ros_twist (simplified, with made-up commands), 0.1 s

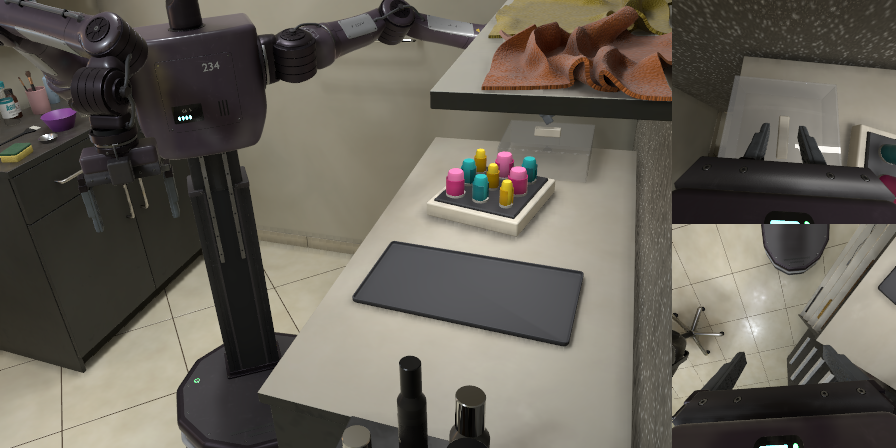R 539 -134 328, 0 0 -100, 0 100 0, 110. L 16 928 141, 35 45 -83, 79 -61 0, 40. Base. Camera 1476 4 780, -85 17 -49, 24 97 -9

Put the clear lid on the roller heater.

right_twist: {linear: {x: 0.000, y: 0.000, z: 0.000}, angular: {x: 0.00, y: 0.00, z: 0.00}}
right_gripper: {position: 0.110}
left_twist: {linear: {x: -0.003, y: 0.001, z: -0.112}, angular: {x: 0.00, y: 0.00, z: 0.00}}
left_gripper: {position: 0.040}
cmd_vel: {linear: {x: 0.000, y: 0.000}, angular: {z: 0.00}}
